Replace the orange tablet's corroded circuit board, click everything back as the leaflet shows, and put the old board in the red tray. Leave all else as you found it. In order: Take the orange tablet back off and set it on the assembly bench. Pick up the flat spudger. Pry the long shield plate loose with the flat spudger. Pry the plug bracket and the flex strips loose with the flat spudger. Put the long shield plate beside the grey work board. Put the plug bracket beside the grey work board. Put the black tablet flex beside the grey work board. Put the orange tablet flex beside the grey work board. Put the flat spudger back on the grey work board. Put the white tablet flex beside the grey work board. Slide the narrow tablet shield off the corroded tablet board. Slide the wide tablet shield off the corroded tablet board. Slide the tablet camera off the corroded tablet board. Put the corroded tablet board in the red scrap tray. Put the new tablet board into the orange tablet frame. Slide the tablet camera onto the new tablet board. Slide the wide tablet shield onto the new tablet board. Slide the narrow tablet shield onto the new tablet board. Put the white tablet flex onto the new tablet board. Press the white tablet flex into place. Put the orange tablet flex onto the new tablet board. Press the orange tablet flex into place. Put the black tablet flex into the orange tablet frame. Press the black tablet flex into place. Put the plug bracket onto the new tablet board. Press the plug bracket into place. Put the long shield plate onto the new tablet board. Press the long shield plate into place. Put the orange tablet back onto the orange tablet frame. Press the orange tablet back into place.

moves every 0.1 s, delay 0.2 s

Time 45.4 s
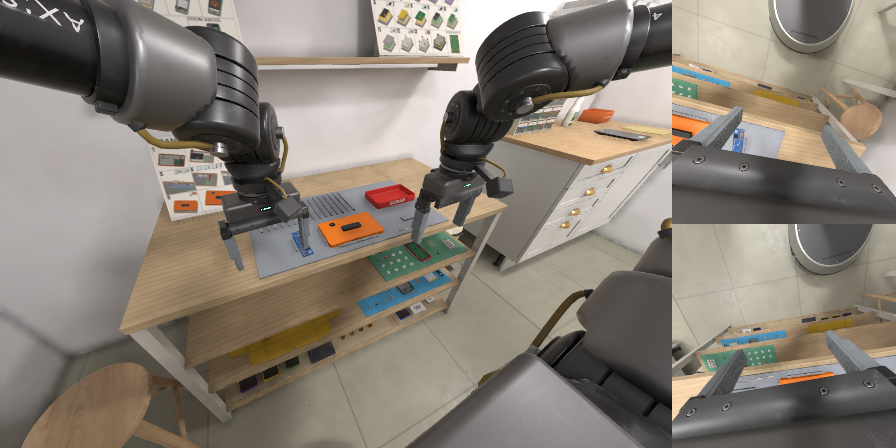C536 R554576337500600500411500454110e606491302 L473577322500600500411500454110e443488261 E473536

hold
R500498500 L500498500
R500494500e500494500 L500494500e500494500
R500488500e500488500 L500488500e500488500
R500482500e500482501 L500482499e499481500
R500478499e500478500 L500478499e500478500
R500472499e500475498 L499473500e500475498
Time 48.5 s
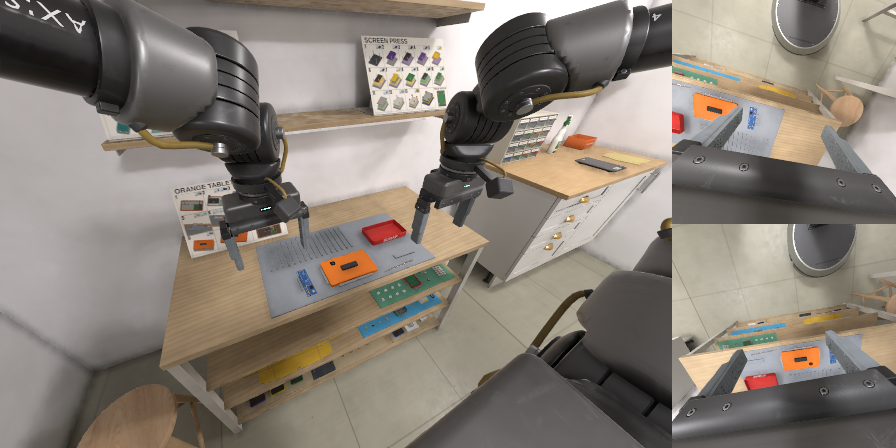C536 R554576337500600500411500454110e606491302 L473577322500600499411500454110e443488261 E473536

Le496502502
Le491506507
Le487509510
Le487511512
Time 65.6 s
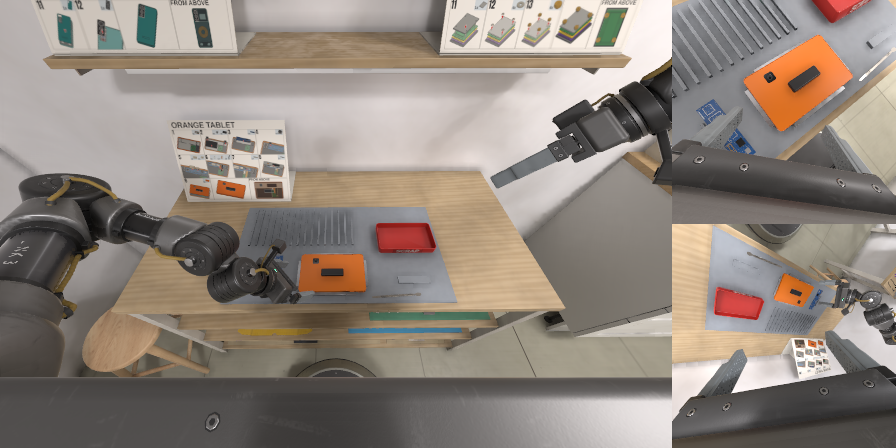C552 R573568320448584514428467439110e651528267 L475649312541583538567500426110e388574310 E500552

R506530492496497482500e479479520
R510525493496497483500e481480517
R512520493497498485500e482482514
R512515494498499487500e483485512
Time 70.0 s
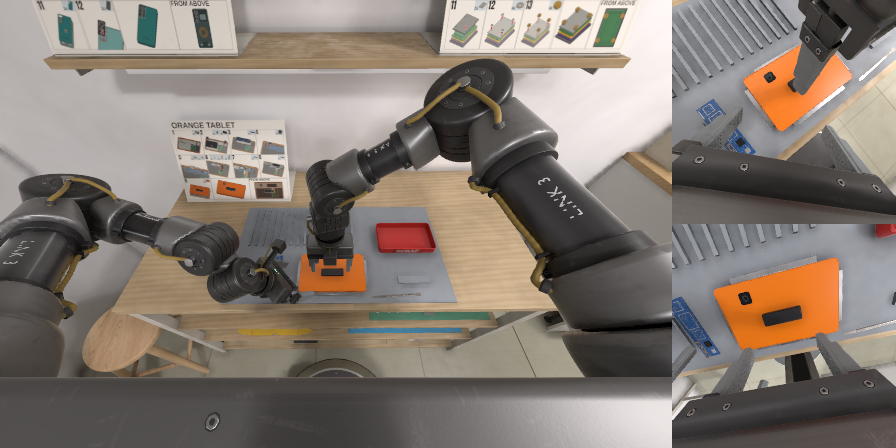C552 R498647318500600493600500501086e548540323 L475650312541583538567500426110e388574310 E500552

R501528511493501500500 L512523511
R501530511493501500500e499532502 L513526513
R502528509493500500500e500534501 L513525512
R501522505 L510520509
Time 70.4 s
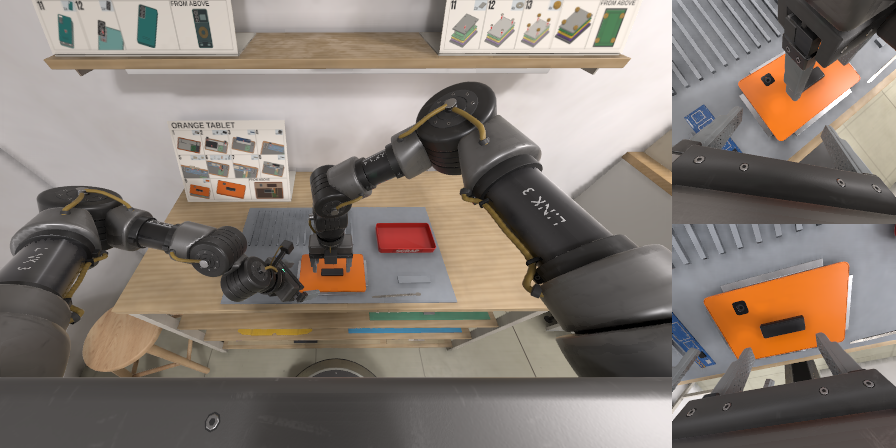C552 R498655321500599485600500500086e547547324 L479657315541583537567500426110e389580309 E500552

R501516503498500501500 L506516505
R500510501 L503512501
R500506500 L501510500
L501509500
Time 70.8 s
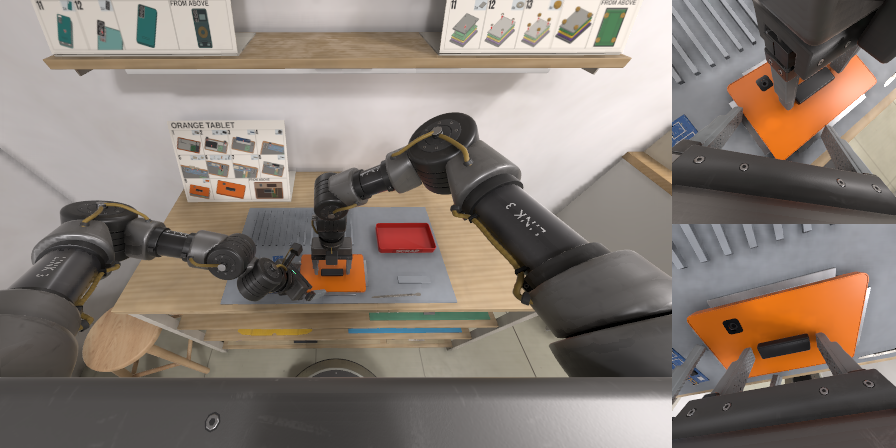C552 R499663323499598479600501500086e547557324 L482664318541583538567500426110e392587308 E500552

R500502500500500500500 L501510500
hold
hold
R500502500499500500460
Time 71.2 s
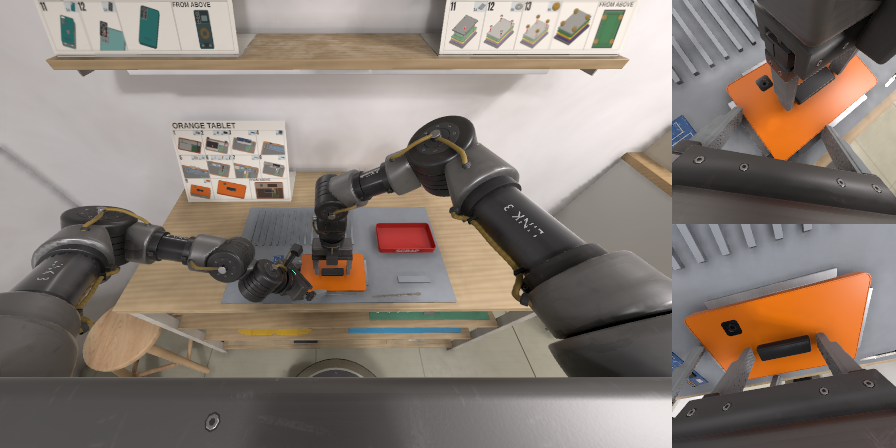C552 R499664324500598480600500500086e547558324 L483665319542582539567500426110e391589307 E500552

R500502500499500500460 L500510500
R500502500500500500460
hold
R500502500500500500460
R500502500499500500490
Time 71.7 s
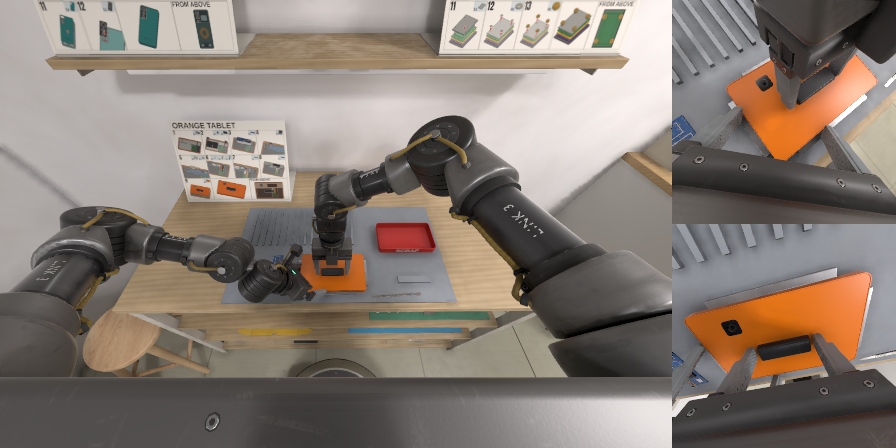C552 R499664324500598480600500500072e547558325 L483665319542582539567501426110e391589307 E500552

R500502500499500500490
R500502500499500500490
hold
R500501500499500501500
R500499500
R500497500500500502500
R500494501500500503500
R501492502
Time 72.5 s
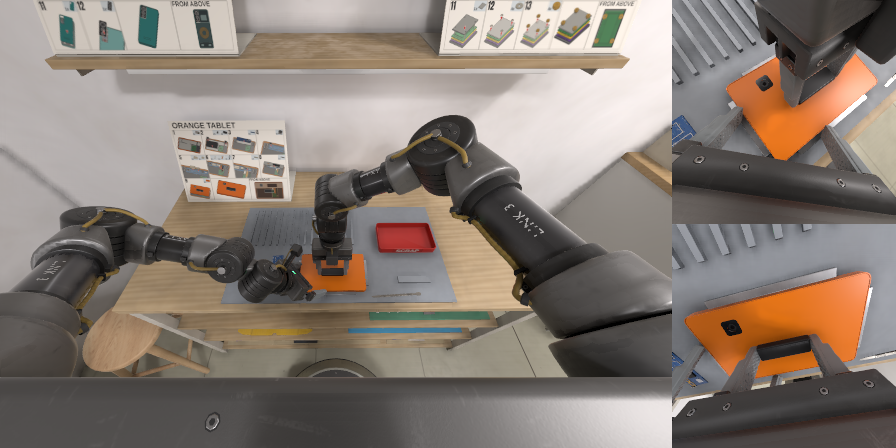C552 R499664324500598480600500500069e547558324 L483665319542582539567501426110e391589307 E500552

R502491503
R503490504
R504489505499500502500
R503490505499500501500
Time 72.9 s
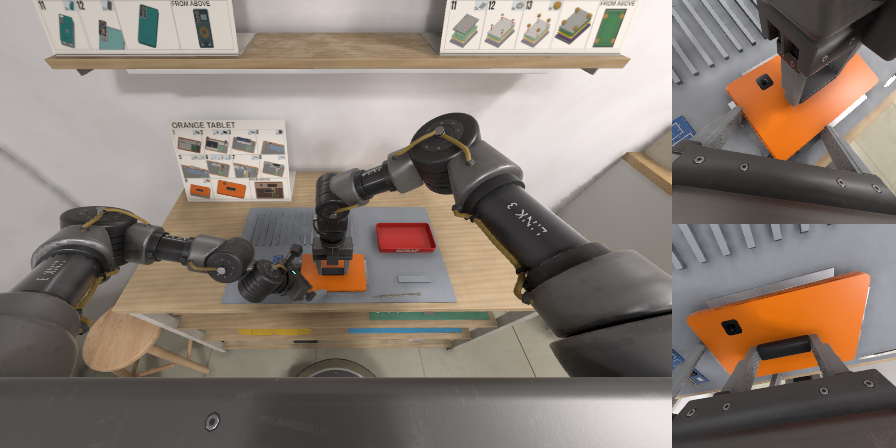C552 R499663323499598481600501500069e548557324 L483665319542582539567501426110e391589307 E500552

R503494504
R504496503 L500508499
R506495502 L499504498
R510490501 L496496496
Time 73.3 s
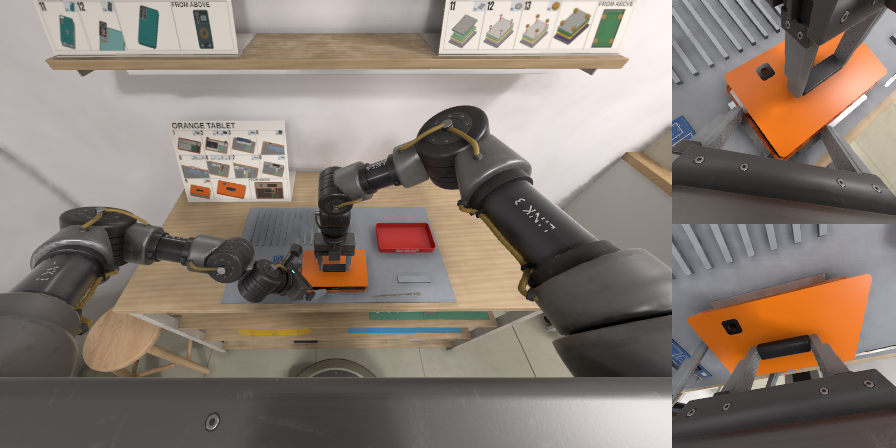C552 R500660325499598480600502500069e550555325 L483665319542582539567501426110e390589307 E500552

R513487500 L492485492
R511487499 L487471489
R508491498 L485464486e495465510
R504495498 L487468488
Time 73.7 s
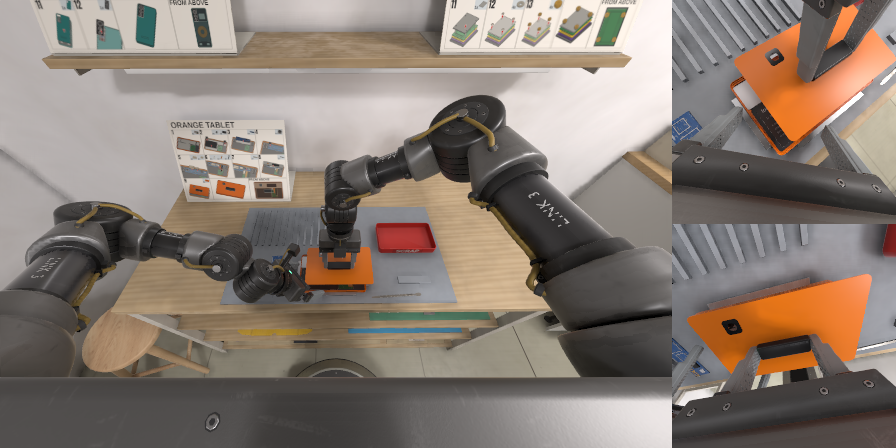C552 R504655325499598480600501500069e554551325 L481661316542583538567500426110e390587307 E500552

L491478492
L495489496
hold
R501500500
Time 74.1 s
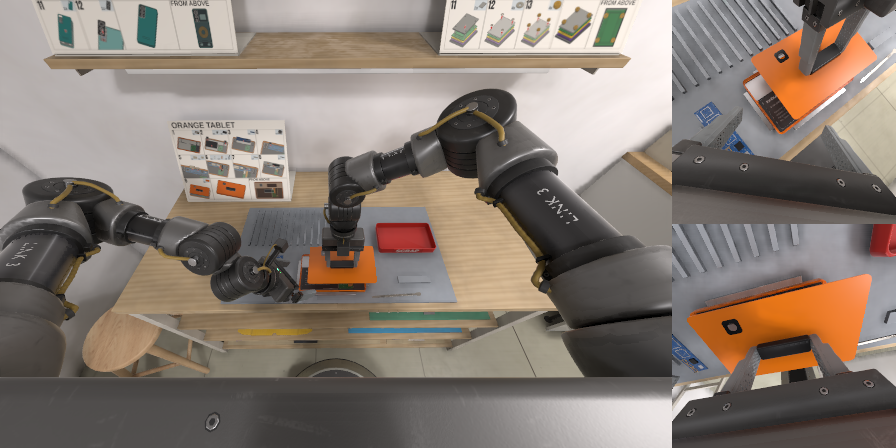C552 R506653325499598480600501500069e556549325 L476650313542583538567500426110e388576310 E500552

hold
hold
hold
R508501500
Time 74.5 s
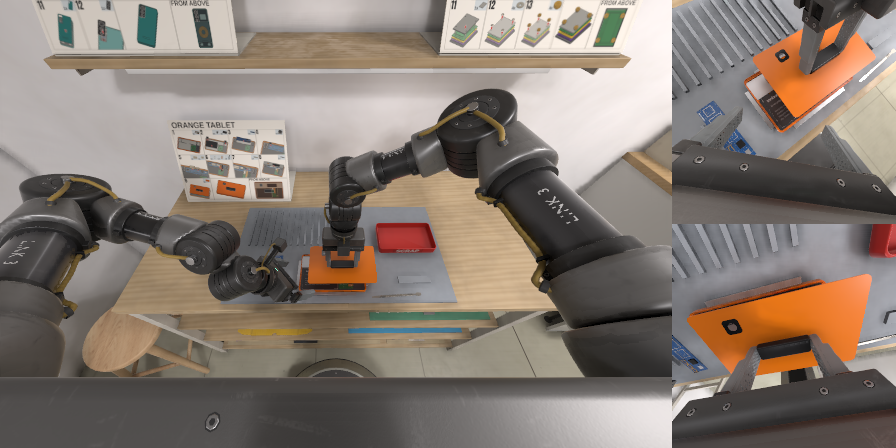C552 R506654325499598480600501500069e556549325 L476649312541583538567500426110e388574310 E500552

R517501499 L501500501500501500460
R533501498 L503500504501504500460
R546501498 L507501508501508499460
R556501498e548492499 L511503515501516498500
R559501498499500500500 L516503522501523497460
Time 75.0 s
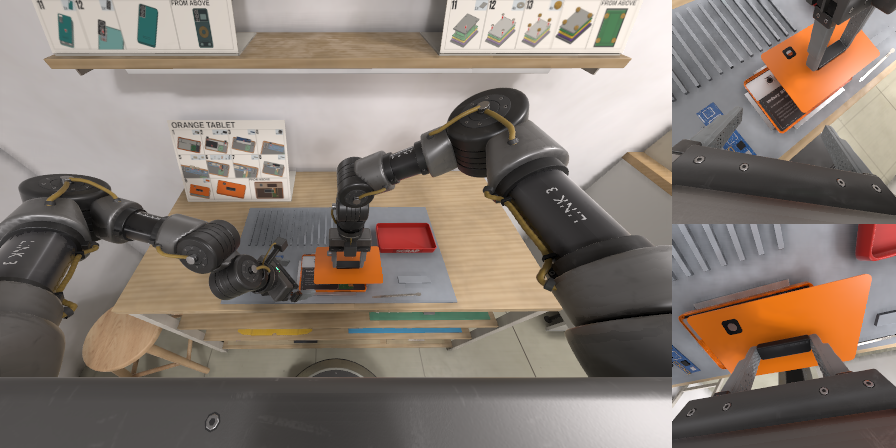C552 R513654324499598480600501500069e563549326 L476649313542583537566500425110e388574310 E500552

R560501497 L518503527502528496472
R560502497499500500500e558503490 L519503528502531496500
R560502497e558504487 L519504527502531496500
R560502497e557507483 L518503525501528495500
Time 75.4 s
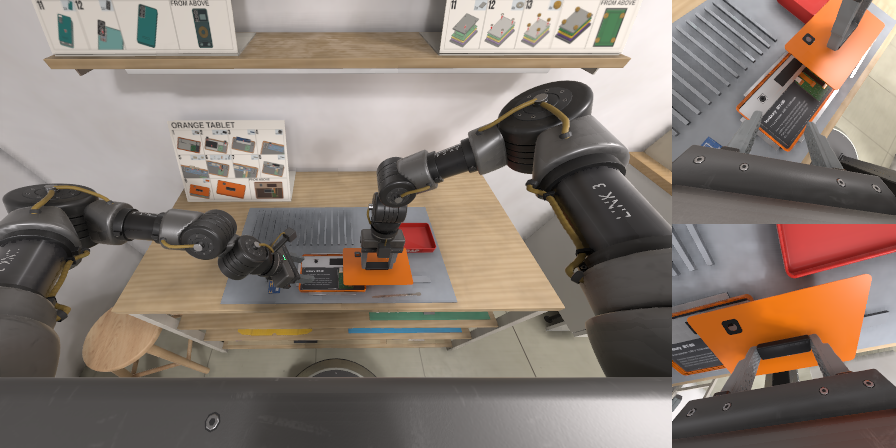C552 R535654323499598480600501500069e582547325 L482651321553581525543500410054e384576307 E500552

R560502497e554506480 L513502518501521496500
R560502497499500500500e553506477 L507501512500514497500
R559501497e552508474 L503500506500507499500
R560502497
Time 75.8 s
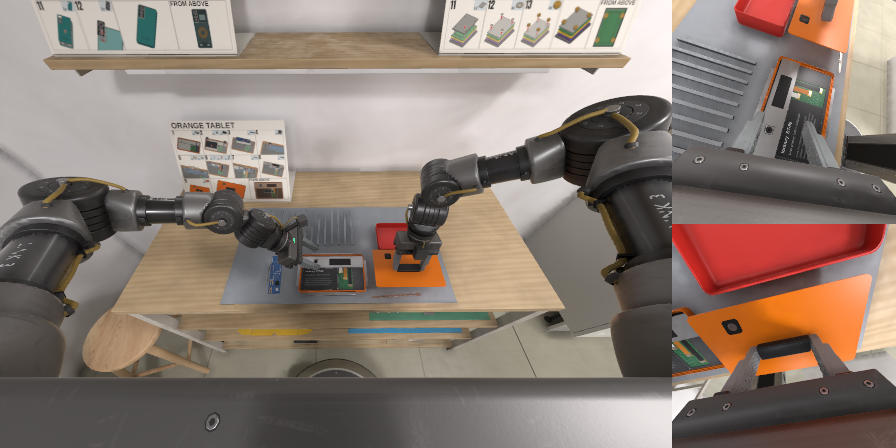C552 R556655322498598480600502500069e605549318 L488652329563578506509500400054e388575310 E500552

R560502497500500500500
R560501498e539503470 L500499500
R559502498e537506471
R557504498499500500500e528504474
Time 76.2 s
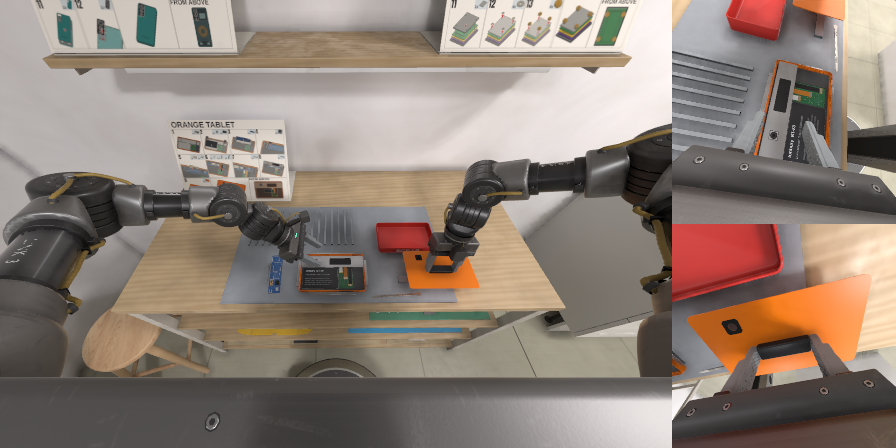C552 R583656321497598479600503500069e624551307 L489652332564577500500500400054e390574312 E500552

R552508498e522506478
R546512499e518512480 Le500500500
R537517499
R531519499
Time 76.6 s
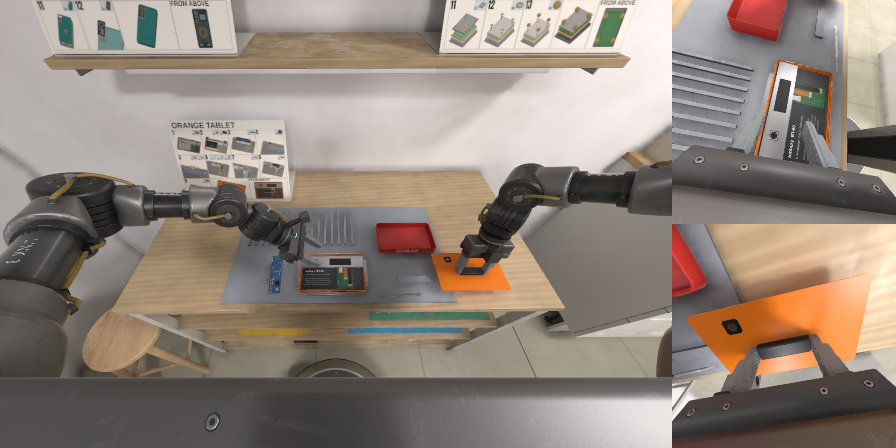C552 R605657321497598478600503500069e636553296 L489652332564577500500500400054e390574312 E500552

R521520499
R512514500
R505509501
R501505500501500500517
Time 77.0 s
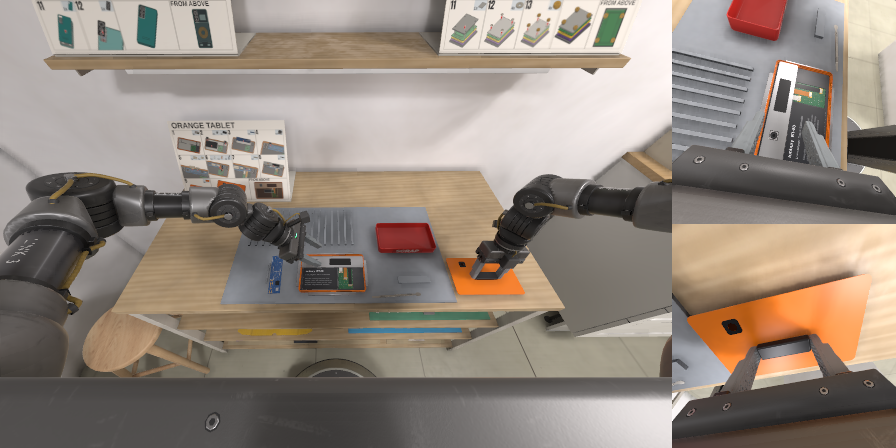C552 R618665320497597478600503500069e639558292 L489652332564577500500500400054e390574312 E500552

R500502500
hold
R500500500
hold
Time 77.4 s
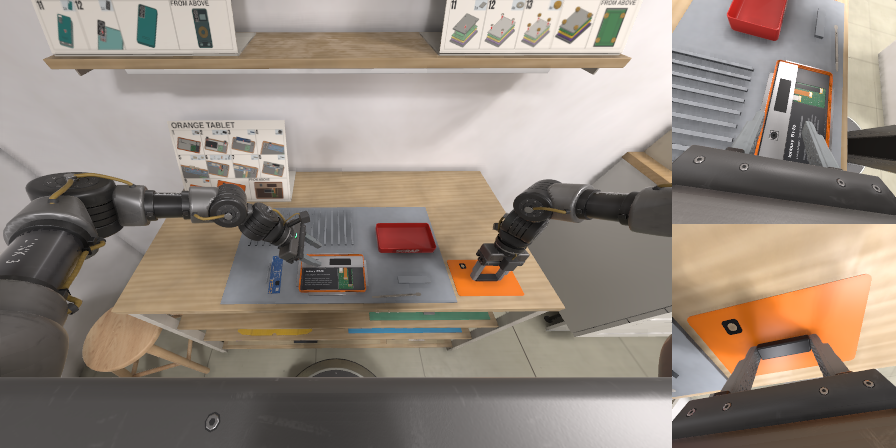C552 R619668320497598479600503500069e639560292 L489652332564577500500500400054e391574312 E500552

hold
R500499500
R500495500
R500489500
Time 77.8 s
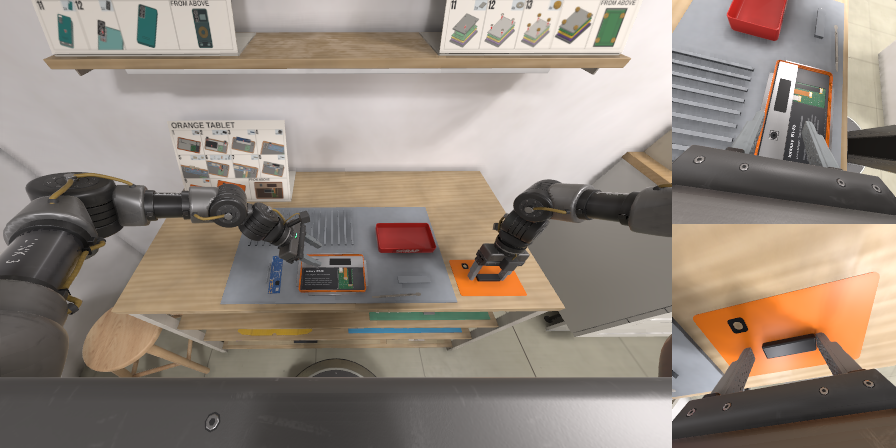C552 R619668320497598479600503500086e639560292 L489652332564577500500500400054e391574312 E500552

R500481500
R499475500
R500477500
R499483499499501500460
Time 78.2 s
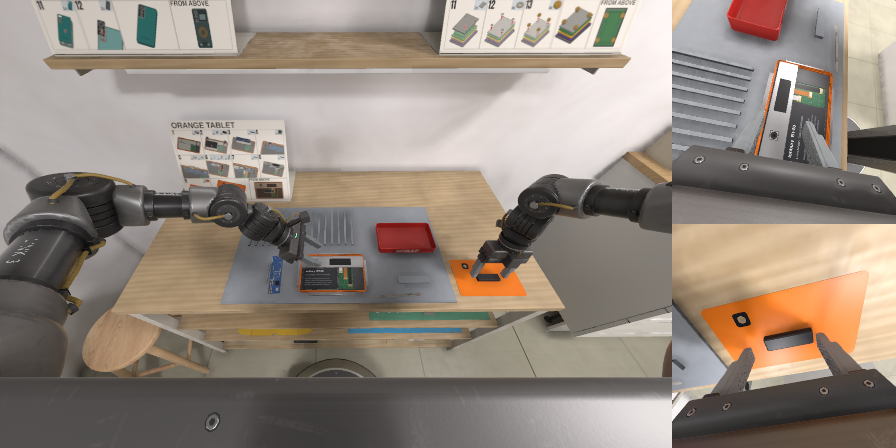C552 R619664320497598479600503500086e640558291 L489652332564577500500500400054e390574312 E500552

R492491498500504500460
R483496497501509500460
R469498494502518499460
R457498492503526499461
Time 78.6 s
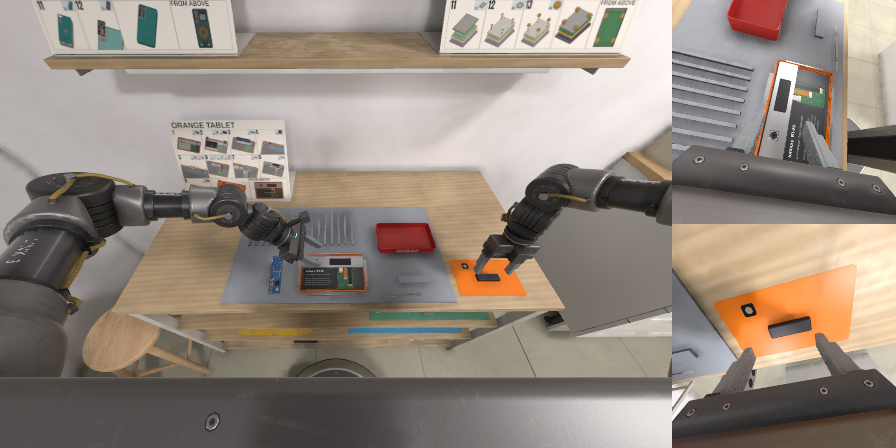C552 R617656320496598479600503496076e642554289 L489652332564577500500500400054e390574312 E500552

R447497490504531498500e498502502
R444497489505533498500
R442497489505534497500
R442497489504534497500
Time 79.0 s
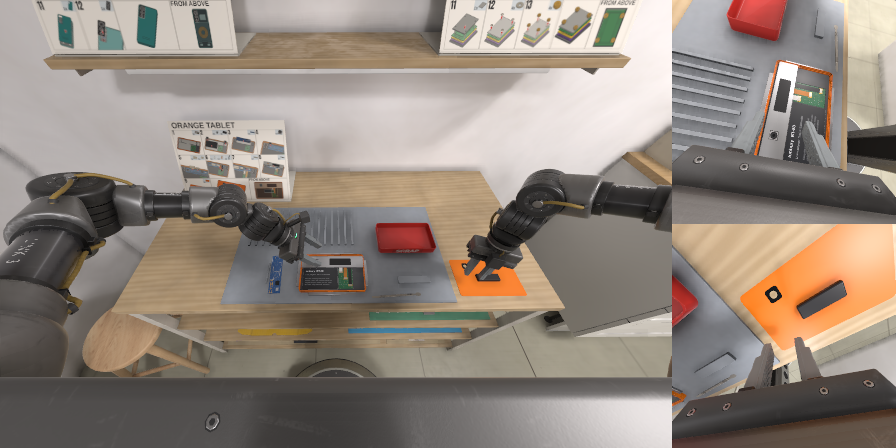C552 R600656317492599486592502462030e642556289 L489652332564577500500500400054e390574312 E500552

R442497489503534497500
R443497489503535497500e467505533
R443497488502535496500
R444497488502535496500
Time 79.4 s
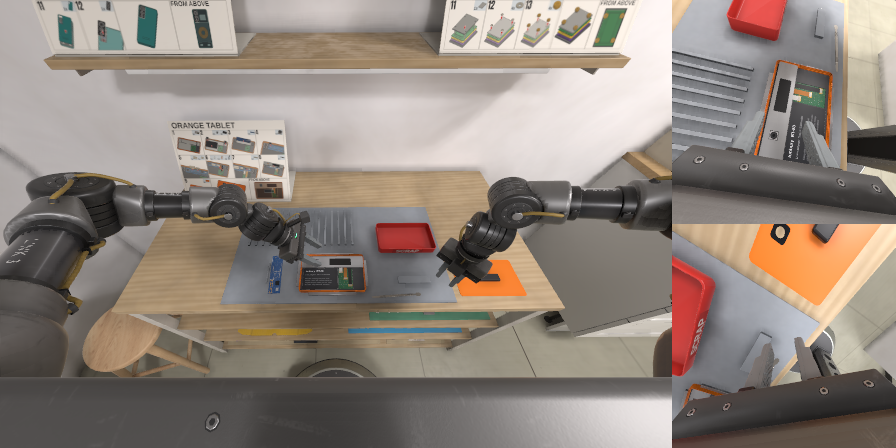C552 R578655312493600495566501425030e635558296 L489652332564577500500500400054e390574312 E500552

R447497488501533496500
R451497489501530496500e435496537
R462498492500523496500e444489530
R475499495500516497500e461490519
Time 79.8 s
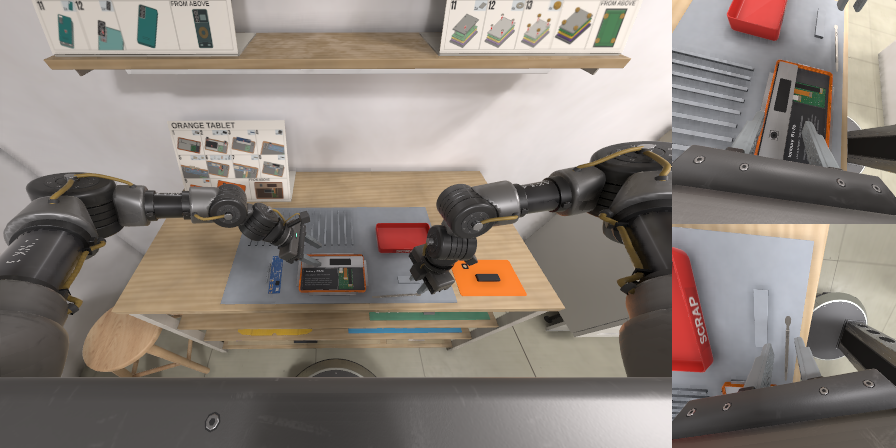C552 R556653308497600500525501403030e616560311 L489652332564577500500500400054e391574312 E500552

R488499497500509499500e481495508
hold
hold
hold
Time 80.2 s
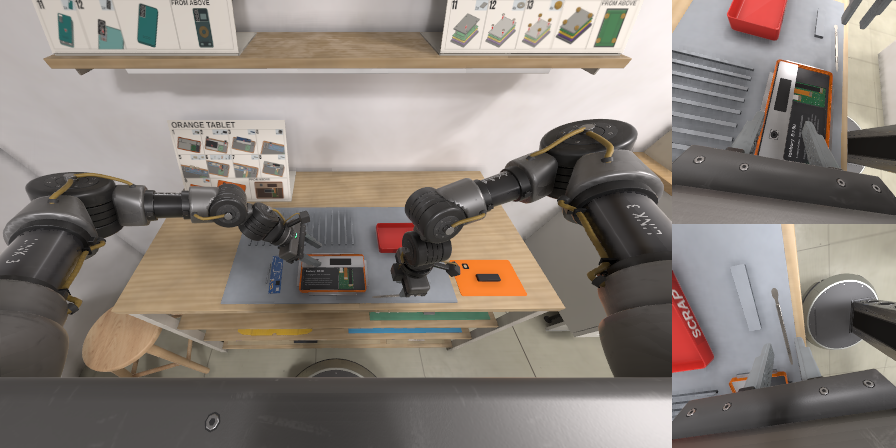C552 R547653306501600500506500400030e600557320 L489652332564577500500500400054e391574312 E500552

hold
hold
hold
L500500499
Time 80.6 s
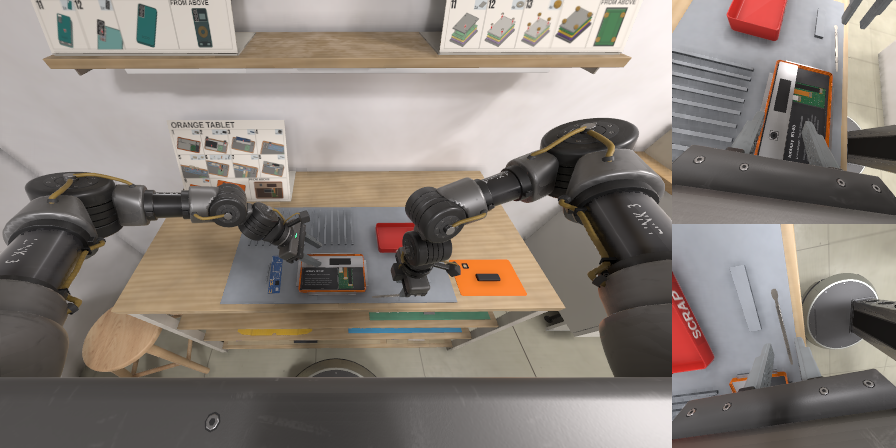C552 R547653306500600500506500400030e599557320 L489652332564577500500500400054e390574312 E500552

hold
hold
hold
R502504500500500500487
R505509500
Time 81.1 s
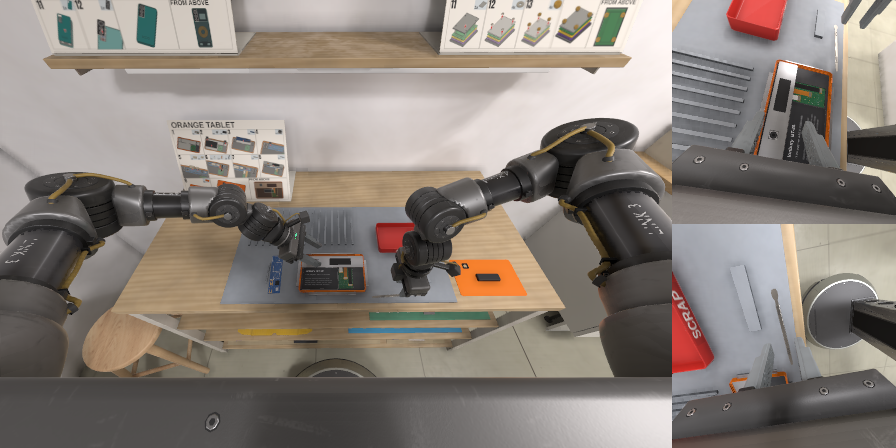C552 R547653306500600500506500400030e599557320 L489652332564577500500500400054e390574312 E500552

R510518501 L500500500
R513523501
R513525500
R511523500
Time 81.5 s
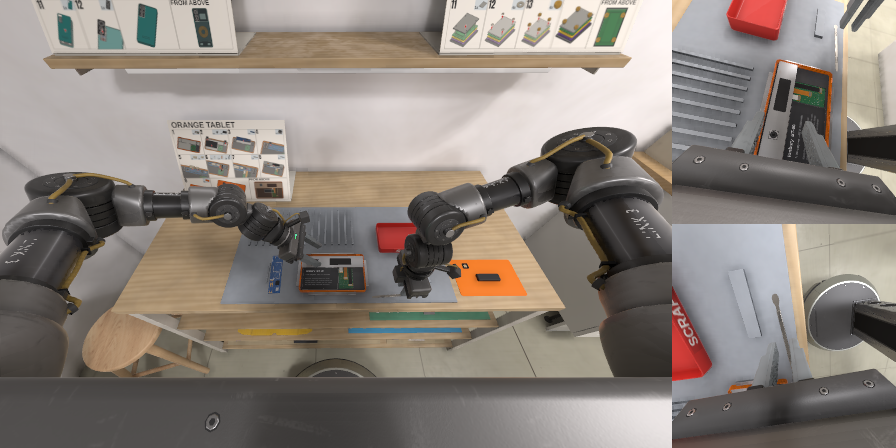C552 R549656306500600500506500400017e601560319 L489652332564577500500500400054e390574312 E500552

R507518501
R503513501
R501508500
R500504500
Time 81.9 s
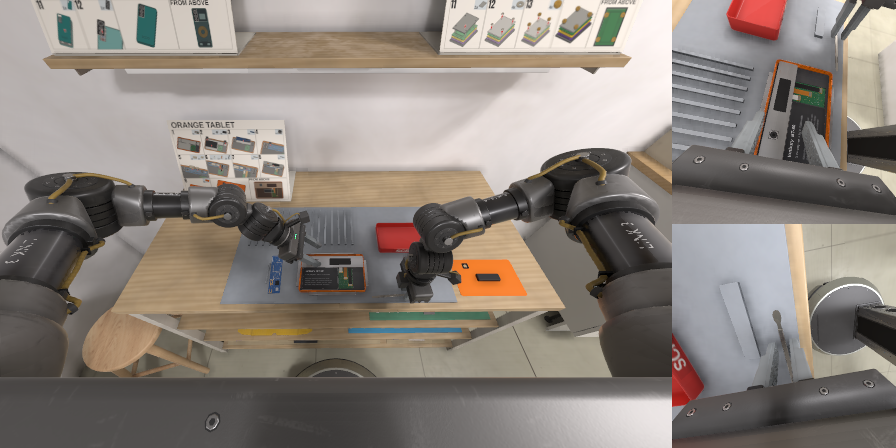C552 R553666306500600500506500400017e606567316 L489652332564577500500500400054e390574312 E500552

R500502500
hold
R500502500500500500483
hold
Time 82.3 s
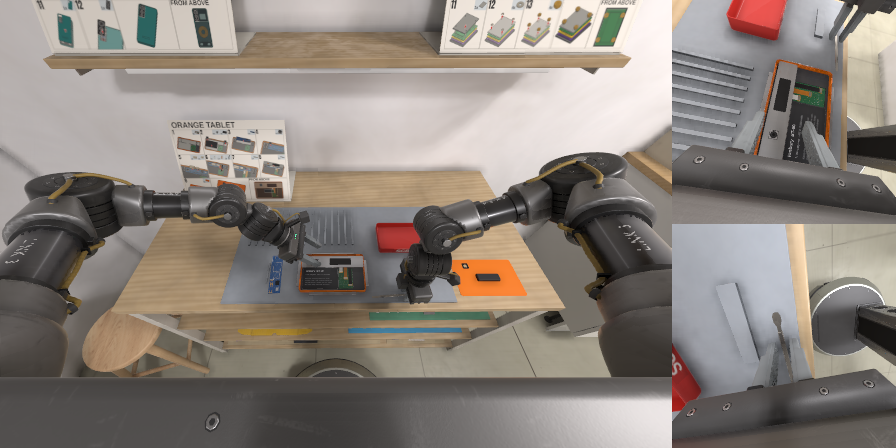C552 R553667307500600500506500400017e606569316 L489652332564577500500500400054e390574312 E500552

hold
hold
hold
hold
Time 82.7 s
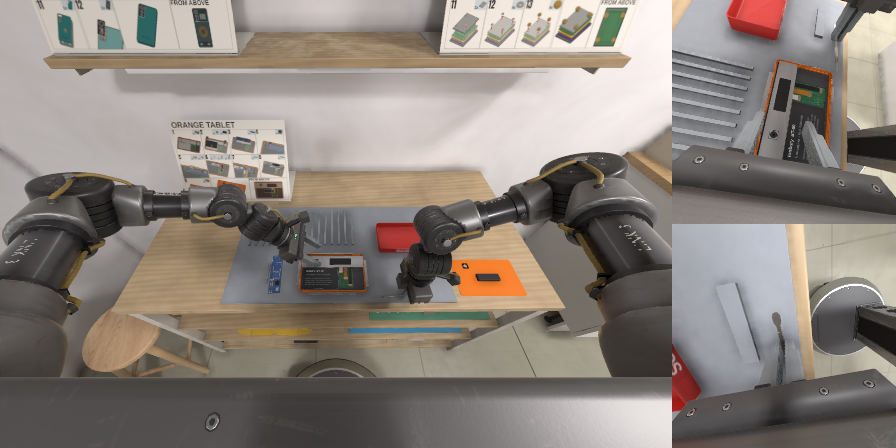C552 R553667307500600500506500400006e606569316 L489652332564577500500500400054e390574312 E500552

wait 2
R500497500
R500492500
R499482500
R498475500500498500500
R492473501499491501500
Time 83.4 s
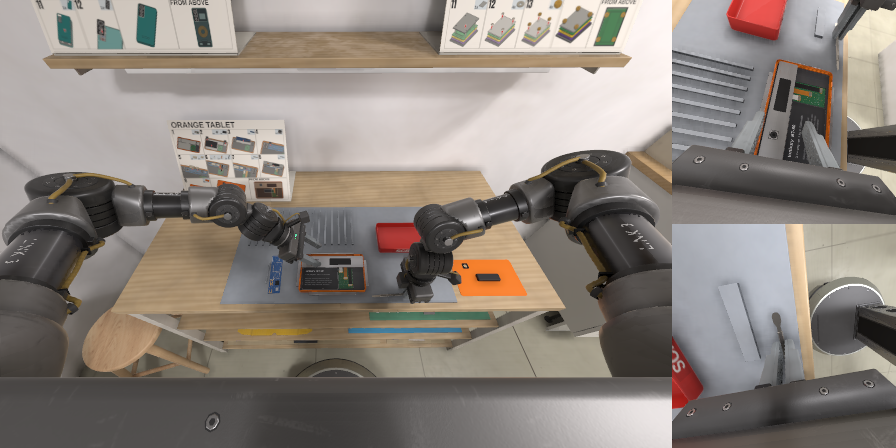C552 R553665306500600500506500400005e606568316 L489652332564577500500500400054e390574312 E500552

R485478503499482502500e492481506
R475486505499470504500e484488507
R467493506498461505500e478493509
R462497507497456505500
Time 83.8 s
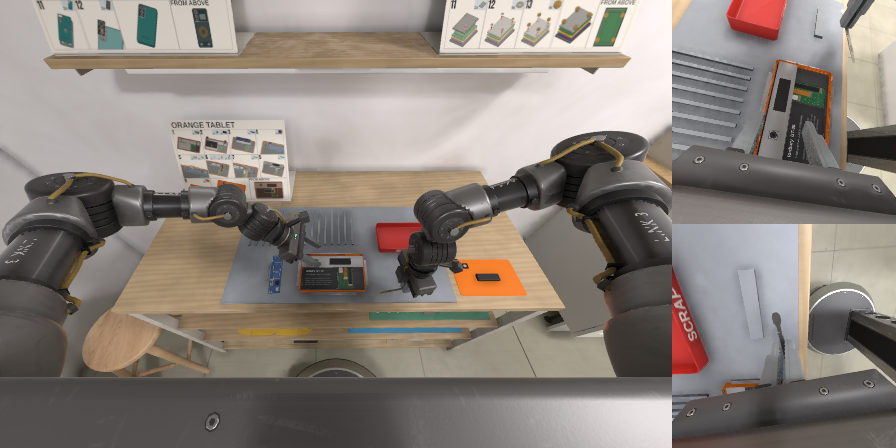C552 R549656307498600499523500403005e605560318 L489652332564577500500500400054e390574312 E500552

R461498507496454505500
R461499506496453505500
R462499505495452504500
R464499505495454503500e454493510
